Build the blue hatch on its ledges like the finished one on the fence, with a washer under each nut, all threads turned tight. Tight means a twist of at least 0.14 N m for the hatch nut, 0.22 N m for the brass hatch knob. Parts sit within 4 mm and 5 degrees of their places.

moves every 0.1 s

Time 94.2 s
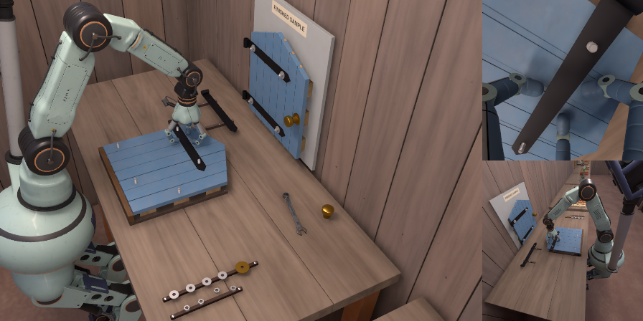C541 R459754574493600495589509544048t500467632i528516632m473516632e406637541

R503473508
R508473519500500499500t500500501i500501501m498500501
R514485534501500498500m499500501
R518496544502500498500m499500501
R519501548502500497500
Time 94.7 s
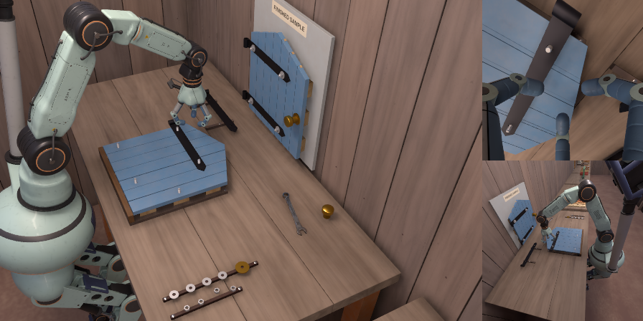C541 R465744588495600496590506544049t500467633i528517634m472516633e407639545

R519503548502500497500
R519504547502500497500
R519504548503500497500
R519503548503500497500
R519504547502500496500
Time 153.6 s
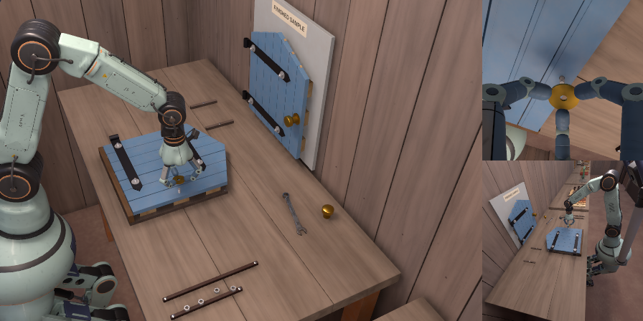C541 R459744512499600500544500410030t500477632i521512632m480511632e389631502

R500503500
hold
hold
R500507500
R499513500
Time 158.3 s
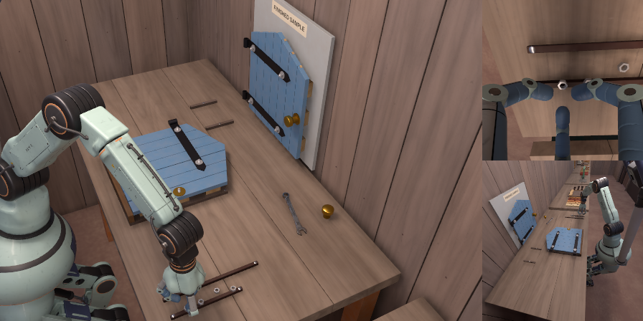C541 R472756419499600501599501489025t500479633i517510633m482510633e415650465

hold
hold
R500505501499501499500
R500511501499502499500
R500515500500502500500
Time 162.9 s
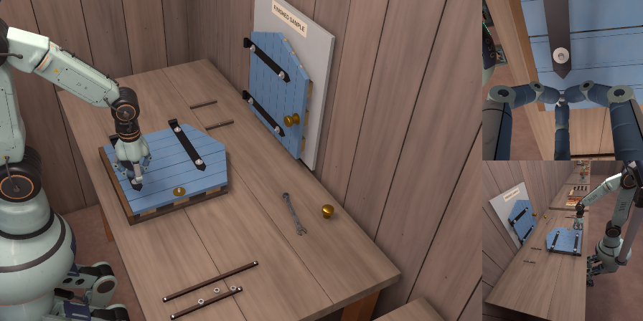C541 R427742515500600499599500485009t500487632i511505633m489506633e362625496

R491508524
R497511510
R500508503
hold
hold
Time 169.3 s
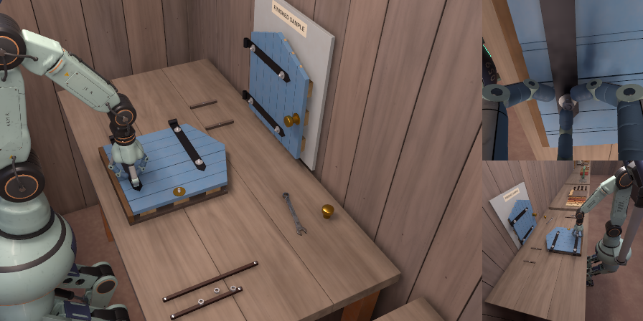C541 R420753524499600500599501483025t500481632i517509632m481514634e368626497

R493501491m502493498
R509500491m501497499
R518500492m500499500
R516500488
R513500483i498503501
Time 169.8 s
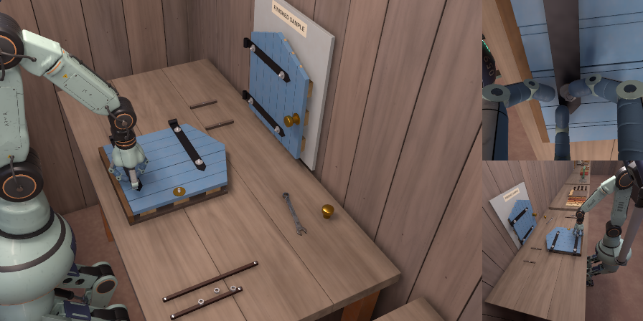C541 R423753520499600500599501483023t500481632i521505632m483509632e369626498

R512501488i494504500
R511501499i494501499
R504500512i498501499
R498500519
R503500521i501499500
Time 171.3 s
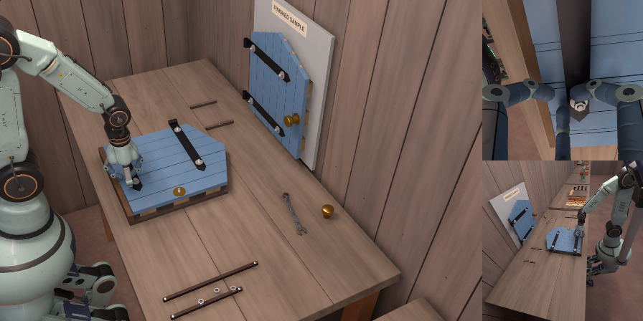C541 R418753522499600500598501482022t500481633i516509633m483510633e367626497

R518500492
R517500488
R513500483i499503500m500501500
R511500488i495502499
R511500500i495502499
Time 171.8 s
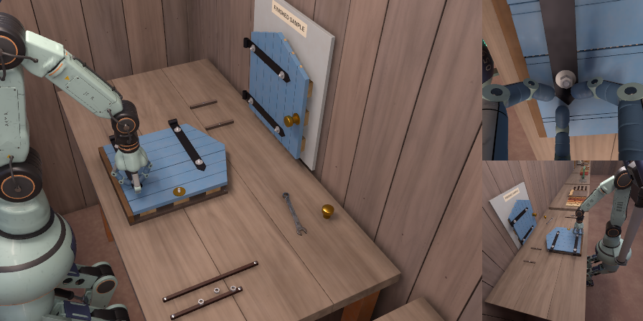C541 R426753516499600500598501482023t500481633i519509633m483510633e371626499

R505500512i497501500
R498501519i499501500
R502500521
R511500522
R506501517t500502499
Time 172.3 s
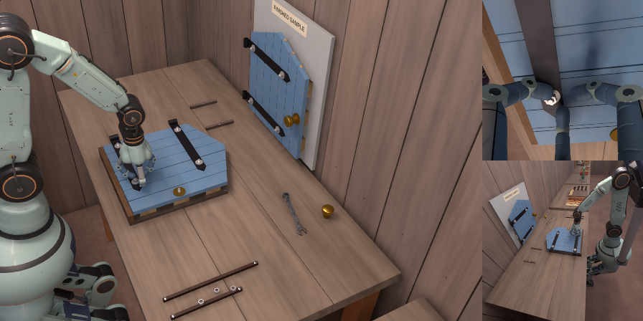C541 R429753525499600500598501483023t500480633i516510633m483510633e375627501

R494501509
R486500497
R484499489
R482500492m500499500
R478501497m499497500
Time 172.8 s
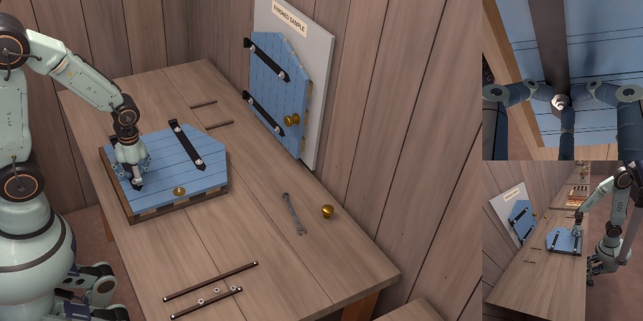C541 R423753524500600500598500483025t500481632i516510633m485518633e370626498

R481501495m500492500
R493500491m502492498
R509500491m500496499
R518501492m500499500
R516501488
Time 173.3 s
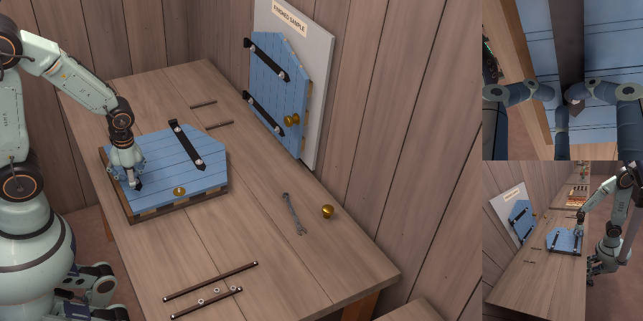C541 R422753520499600500598501482022t500481632i519505632m484509632e369626498

R513500483i499503501m500501500
R512501487i495504500
R511501499i494502499
R505500512i497501499
R498500519i499501499
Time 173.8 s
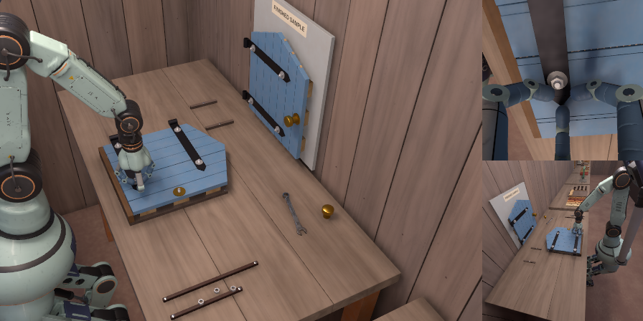C541 R427753518499600500598501482022t500481632i516510633m484510632e373627499

R502500521t500500501
R511500523
R506501517
R494501509
R486500497
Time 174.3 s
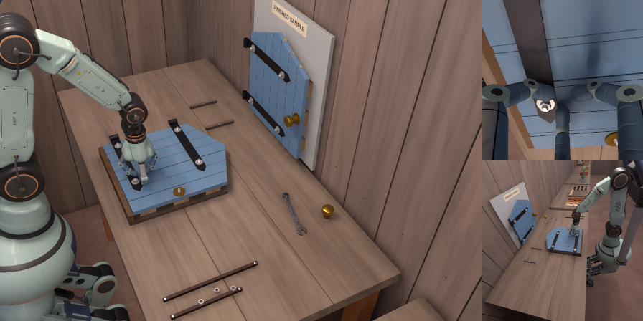C541 R429753527499600499598501482022t500481633i516510632m484510632e375627501

R485499489
R482500492
R478501497m498497501
R481501494
R491501490m501490499
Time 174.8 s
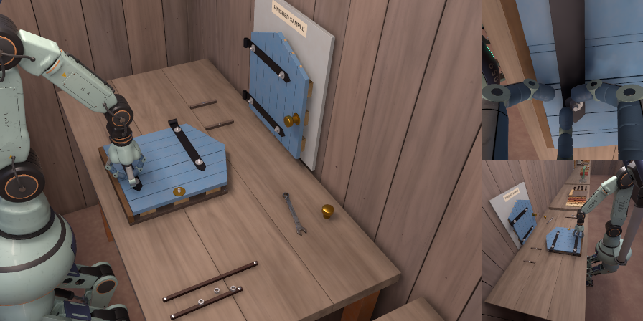C541 R419753523499600500598501483024t500481633i516510632m483513634e368626497

R508501491m500495499
R518501493m500498500
R517500488
R513500482i499503502
R512501487i493507501
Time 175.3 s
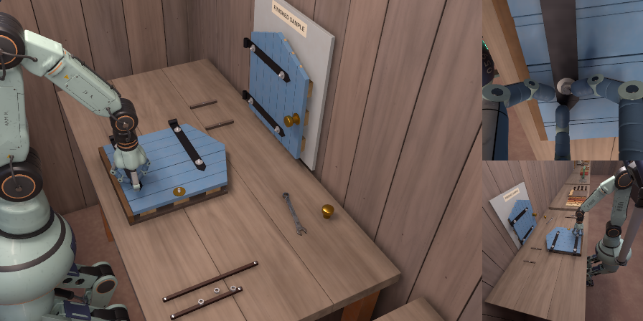C541 R425753517499600500598501482024t500481633i521509634m484509633e370626498

R511501499i494502500
R505500512i498501500
R498500519i500499499
R502500521
R510500521
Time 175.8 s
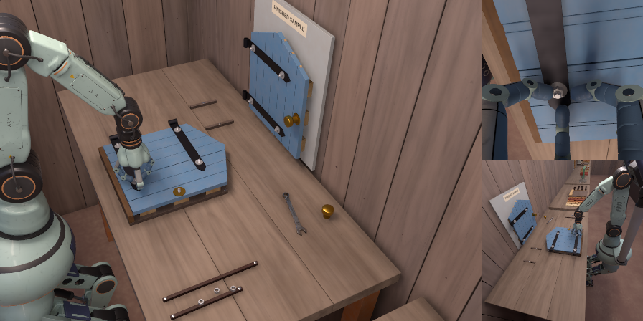C541 R427753522499600500598501483023t500479634i516510633m484509633e374627500

R501501506
R487500491
R486499490
hold
hold
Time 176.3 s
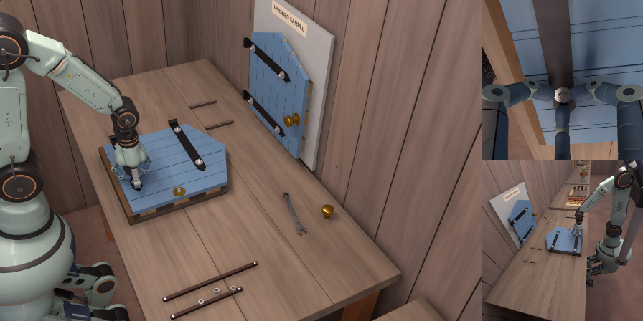C541 R424753522499600500598501482022t500481633i516509633m484509633e371627499

hold
R500500500500484500500
R500500500500469500500
R500500500500465500500
R500500500500465500500
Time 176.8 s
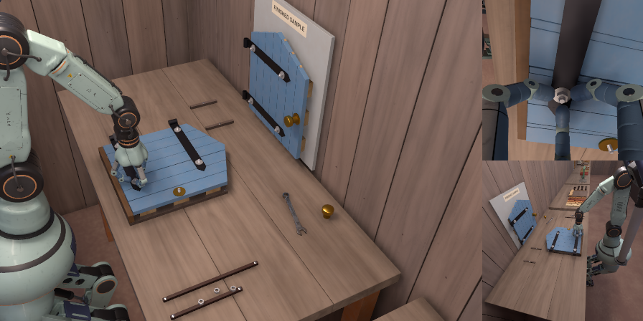C541 R425753522499600500598501519022t500481633i516509633m484509633e371627499

R500500500500464500500
R500500500500467500500
R500501500500480500500
R500502500
R500502500500499500500
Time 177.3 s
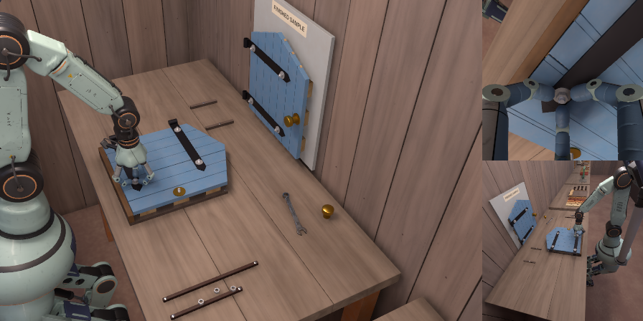C541 R425754522499600500580501560022t500481633i516509633m484509633e372627499

hold
hold
Rt500505500i496498500m505497500
hold
Rt500505500i496498500m505497499
Rt500500499i496497500m501499499
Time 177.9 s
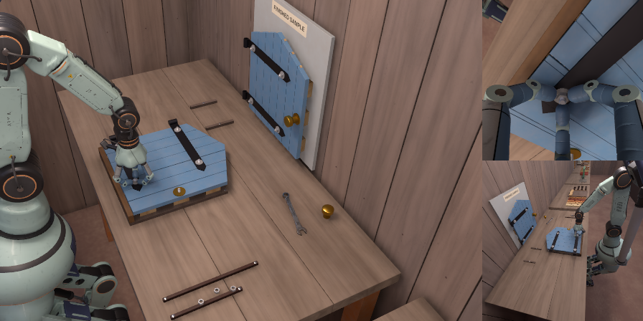C541 R424754522499600500580501560016t500483634i513508633m486508634e372627499

Ri496497500
Ri496497500
Rt500505497i495498497m507496496
Rt500514492i486493489m517491487
Rt500518488i481490482m523488480
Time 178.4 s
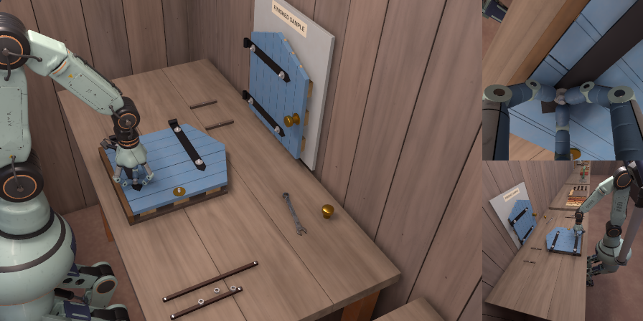C541 R424754522499600500580501560014t500483633i510506632m486509634e372627499

Rm523487480
R500500500500502500500t500517487i482489482m523486479
R500500500500513500500i481489482m523485479
R500500500500525500500
R500500500500530500500t500518486i479489480m523484477
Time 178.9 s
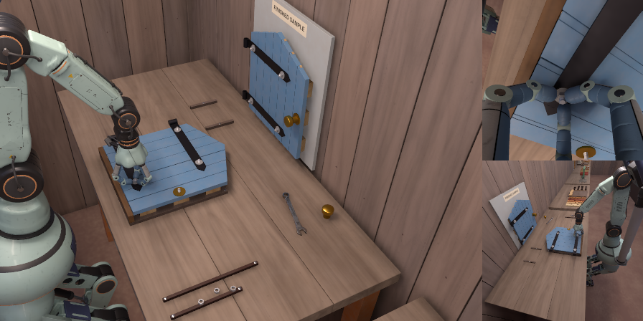C541 R425754522499600499592501539013t500484634i511505632m488510634e372627499

R500500500500531500500t500520484i477488477m524482474
R500500501500531500500t500522482i474487473m525480471
R500500501500531500500t500523481
R500500500500532500500
R499500500500532499500m523478471
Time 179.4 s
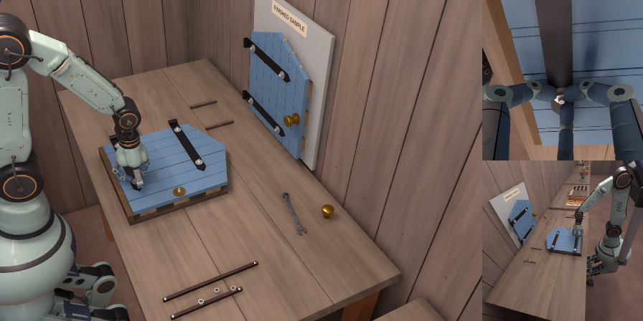C541 R425754522499600499598501480014t500484634i512503632m490512633e372627499

R499500500500531499500
R499500500501531500500
R499500501501531500500i472491473m521475471
R499500501500532500500
R500500501500532500500
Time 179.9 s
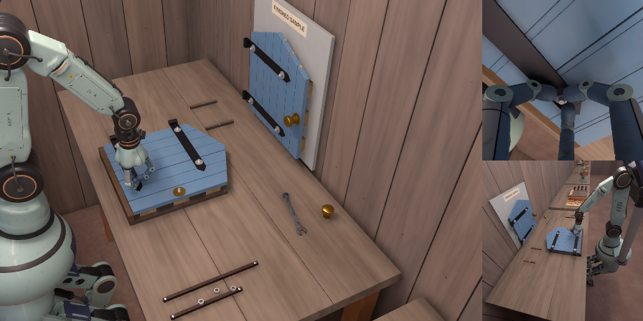C541 R425754522499600500571501430014t500484634i512503632m490513633e372627499

R499500501500529500500t500518485i479491481m519479477
R499500500500519499500t500507496i492497495m507492494
Rt500499500i501500500m500501500
R499500501t500497500i504501500m498502500
Rt500494500i505502500m496503500
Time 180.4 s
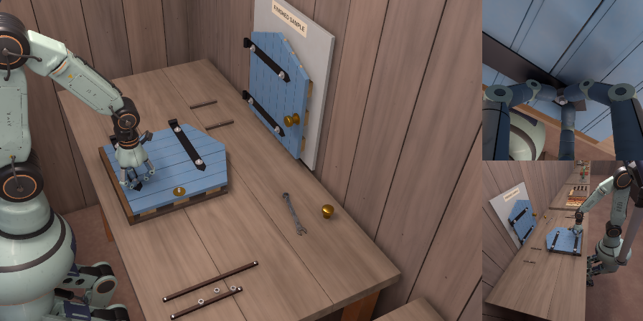C541 R425754522499600500554500416017t500482634i514503632m490514634e372627499

Rt500496499i506505500m494499499
Rt500499499i503505500m495497499
Ri501504500m496496499
Rt500502500m498497500
Rt500501499i499501500m499498500
hold
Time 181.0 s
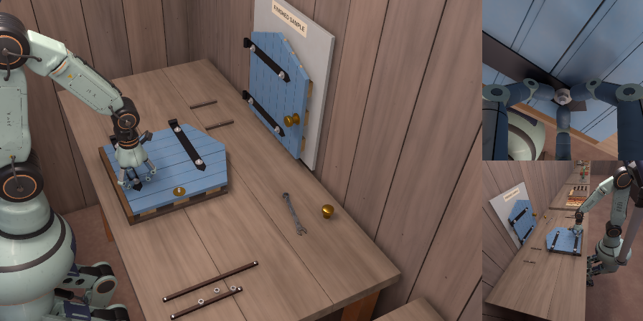C541 R425754522499600500554500416022t500481632i517509632m483510633e372627499

Rm500499500
hold
R500500500500497500500
R500500500500479500500
R500500500500459500500
R500500500500450500500
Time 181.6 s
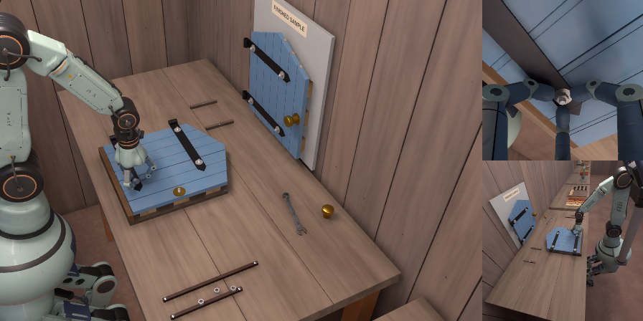C541 R425754522499600500584501445022t500481632i516509632m484510633e372627499

R500500500500449500500
R500500500500450500500
R500500500499449500500
R500500500499448500500
R500500500500452500500
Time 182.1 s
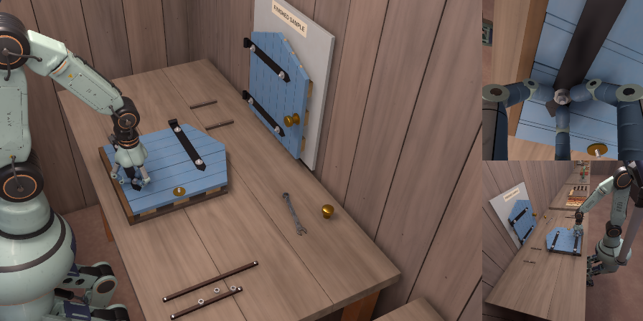C541 R425754522500600500593501537022t500481632i516509632m484510633e372627499

R500500500500471500500
hold
hold
hold
R500501500t500505500i496498500m504497500
hold
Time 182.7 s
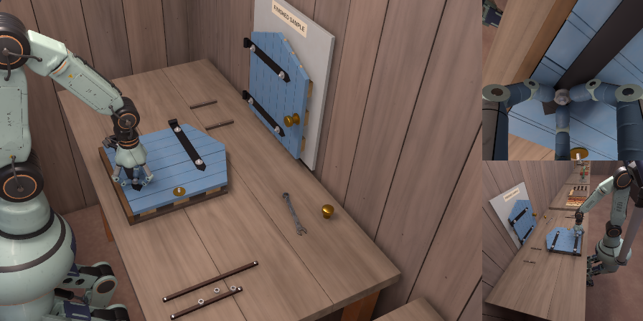C541 R425754522500600499585501552018t500483632i515508632m485509633e372627499

R500500500i496498500m504497500
Rt500499500i499500500m501500499
Rt500507495i489494492m512493491
Rt500515489i479488482m521488481
Rt500520484i473485472m527484471
Rt500517487m528485472
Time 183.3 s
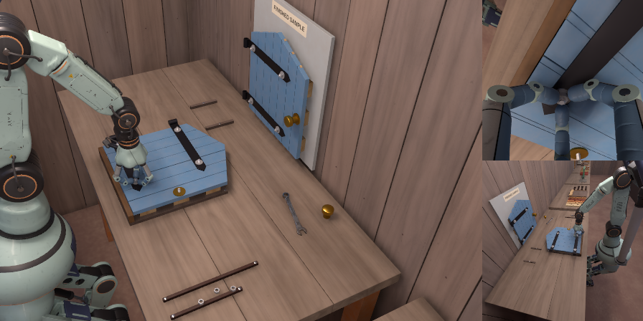C541 R425754522500600500585500552015t500487631i515508633m485508633e372627499

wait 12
Ri472486472
hold
hold
hold
Rm528485471
hold
hold
hold
hold
hold
hold
hold
hold
hold
hold
Rt500516488m528486471
hold
hold
Ri472486472
hold
hold
Ri472487472
hold
hold
hold
hold
hold
Rm529486471
hold
hold
hold
hold
R500500500500507501500
R500500500500519501500
R500500500500526500500i471488471
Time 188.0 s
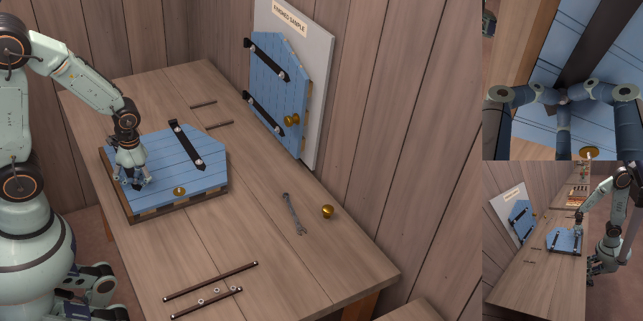C541 R425754521499600500594501535015t500487631i516506633m487510633e372627499

R499500500500529500500m527484471
R500500501500530500500
R500500501500530500500i469491471m525481471
R500500500500529500500
R500500500500530500500i468494471m524478471
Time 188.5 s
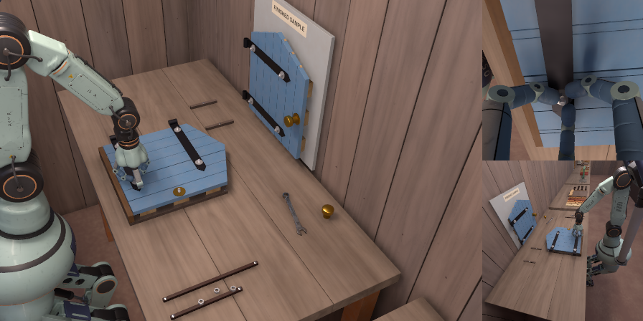C541 R424754522499600500598501480016t500488631i517502632m490515633e372627499

R500499500500523500500t500508495i481495487m514488488
R500499499500511500500t500499500i500502500m499498500
R500499499500503500500t500497500i502504500m497499500
Rt500496500i503505500m495500500
hold
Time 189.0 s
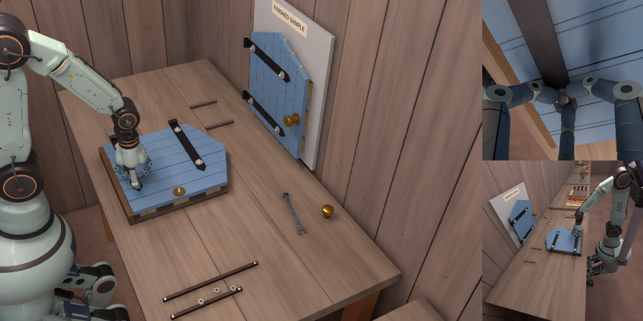C541 R424754522499600500593501465018t500485631i518503632m489515632e372627499

Rt500498500i501503500m497500500
Rt500498501i499503500m497497500
Rt500498501i498504500m498495500
Rm498496500
Rt500498501i498502500m499497500
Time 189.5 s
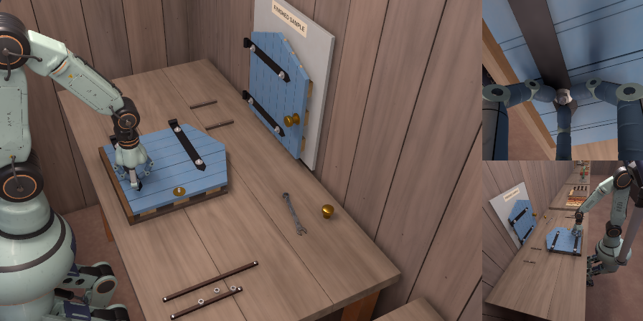C541 R424754522499600500594501465022t500482632i517508632m484511633e372627499

Rt500499501
R500497500i499501500
R500490500
R503481496
R506472488500499500500
R513474476500498500500t500498500i501501500m499500500
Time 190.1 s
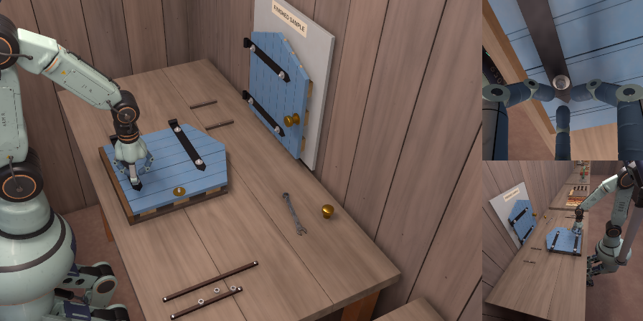C541 R426746519499600500594501465022t500481632i516509632m484510633e366626497

R521488462500497500500
R527500454499496500500
R527505452499496501500m499500500
R527505451499496500500
R527505451499496499500
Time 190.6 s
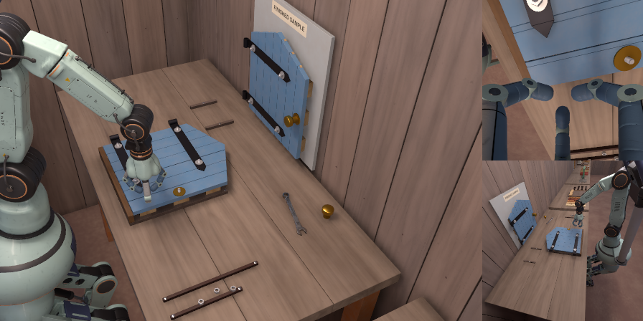C541 R439744496499600501596502472024t500479632i517510632m483510633e373627499

R527505451499496499500
R528506451499496500500
R528507451499496500500
R527507451499496500500
R527507451499496499500
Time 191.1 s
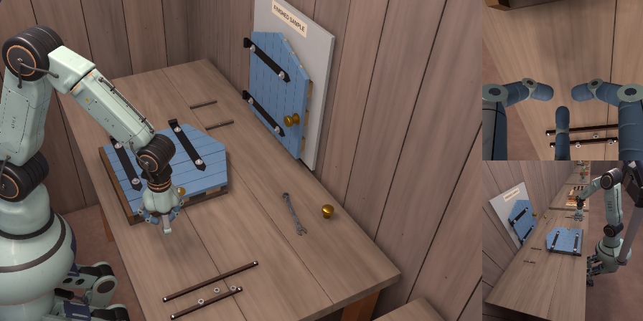C541 R455747469498600501598502479025t500479632i517510632m482510633e391632493

R527507451499496499500
R527507451499496500500
R527507452499496500500
R527507452499496499500
R527507452499496499500
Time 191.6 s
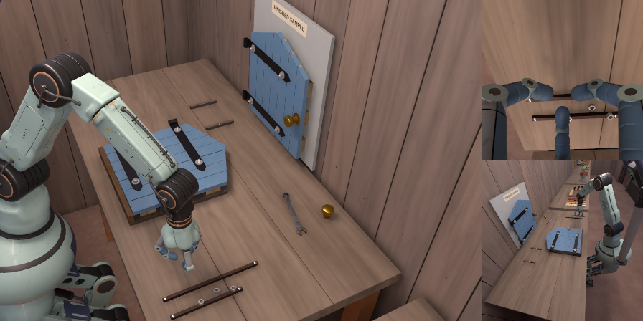C541 R468750445499600501599501486025t500479632i517510632m482510633e407641479

R526508454499496500500
R524509458499496500500
R518510468
R509512484499499499500
R502511495
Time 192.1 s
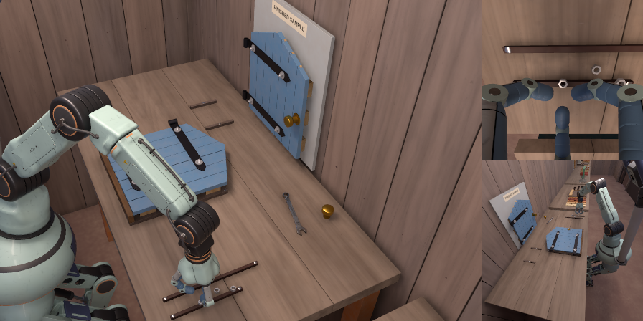C541 R480755423499600501600501492025t500479632i517510632m482510633e418652467

hold
hold
hold
R500505501500501500500
R501511501500502500500
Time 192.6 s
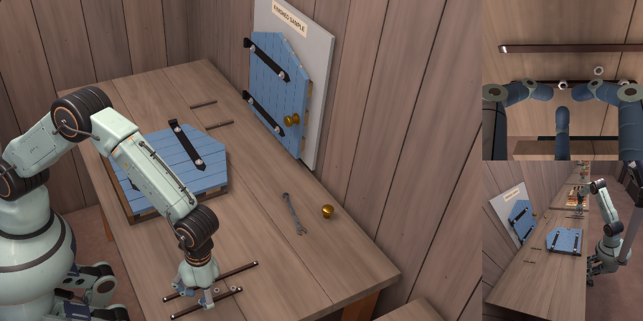C541 R480757423499600500600501492025t500479632i517510632m482510633e419653467

R501515500501502500500
R500516500500502500500
R500514500
R500511501
R500506500
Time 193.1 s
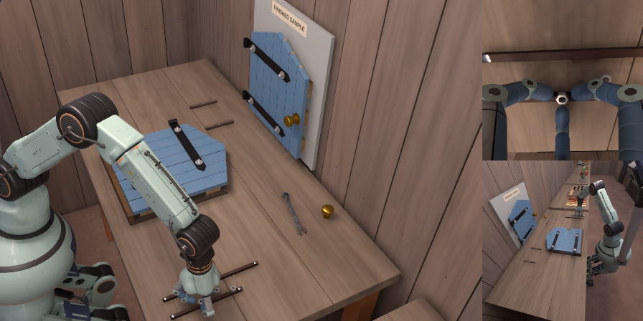C541 R481765423499600500599501489025t500479632i517510632m482510633e421656465

hold
hold
Rt500505500i496498500m504498500
hold
Rt500505500i496498500m504498500
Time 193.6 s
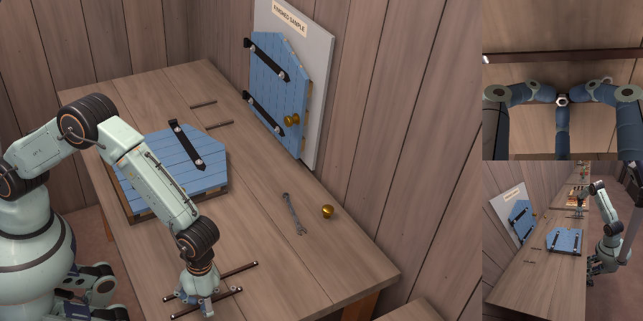C541 R481765423499600500599501489018t500483632i514509632m485509633e421656465

Rt500504500i496497500m504497500
Rt500504500i496497500m504497500
Rt500504500i496497500m504497500
Rt500504500i495498500m501500500
Rt500500499i499500499m502499499
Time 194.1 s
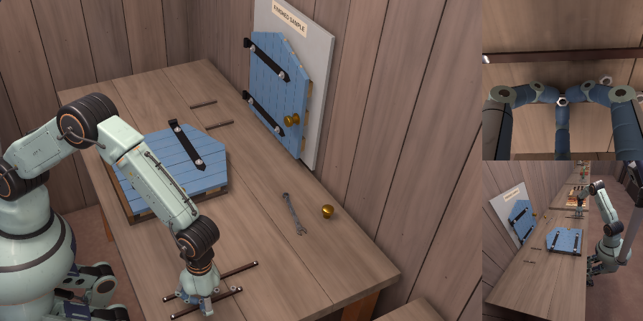C541 R481765423499600500599501489011t500487633i511506634m487507634e421656465

Rt500502498i496499497m505497497
Rt500503497i495498495m507496495
R500500500i495498496m506497496
R500496500
R500491500i495499498
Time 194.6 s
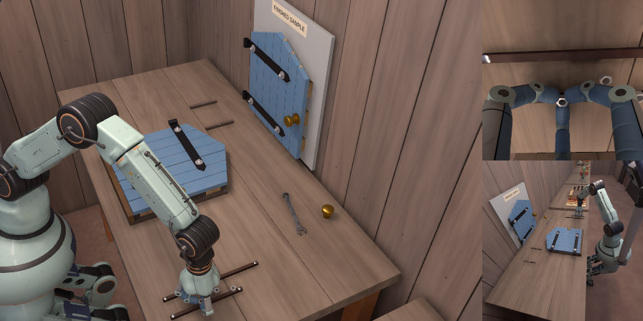C541 R481764423499600500599501489009t500487632i511505632m488507633e421656465

R500483500m506496496
R499477502t500501499i498500499m503498498
R493475513
R486476527m503498498
R479482539i497499498
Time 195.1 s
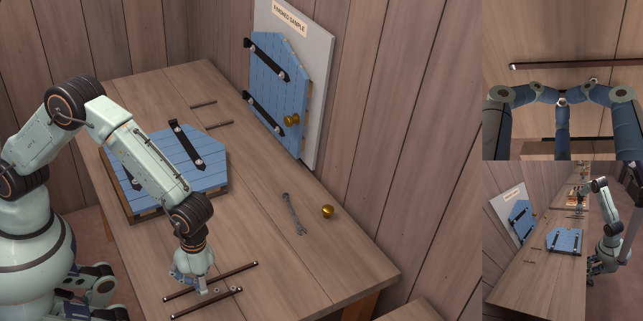C541 R476752432500600500599500489009t500487632i511506632m489506633e415648471

R476490545
R475494546501499500500
R475494546t500502499m504497498
R475494547i496498498m504497497
R475494548t500503498
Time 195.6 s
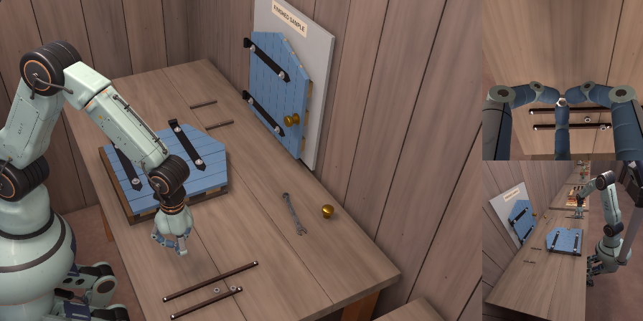C541 R462748457500600500600500490009t500487632i511506632m488506633e400636486

R475495548
R475495547
R475495548t500503499
R475495547
R475496548501499501500
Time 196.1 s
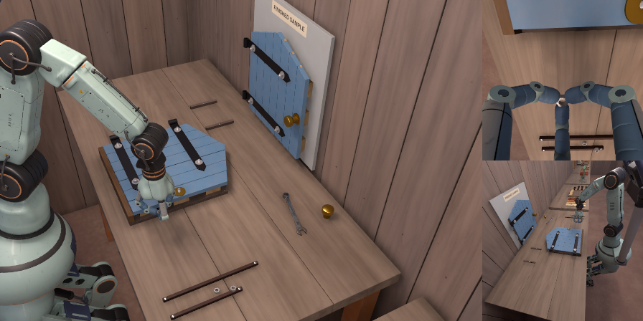C541 R448746484500600500600500490009t500487632i511506632m488506632e383629497

R475496547
R475496548
R475497548
R475497548
R475496549501499500500
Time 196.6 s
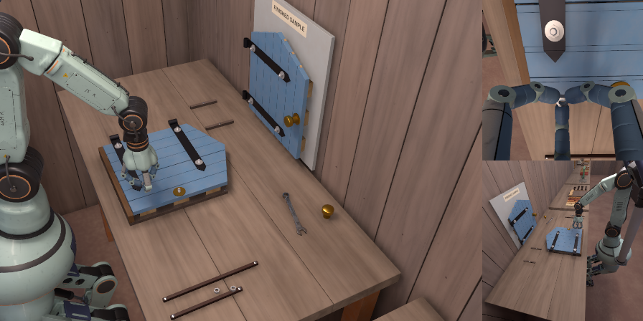C541 R433744510500600499600500491009t500487632i511506632m488506632e369626498

R475496549
R475497549
R475497548
R475497549
R475497549
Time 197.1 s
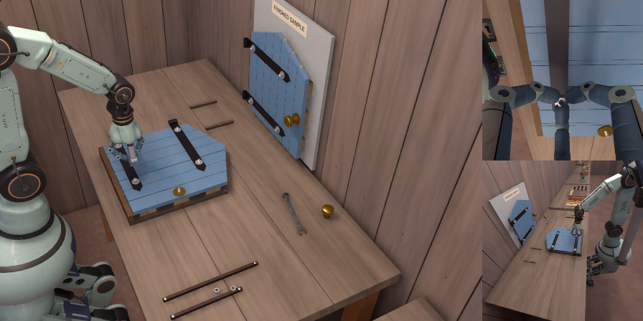C541 R419742535500600499600500492009t500487632i511506632m488506632e365625494

R475497549501499501500
R475496550
R475497549
R477501544
R481505538
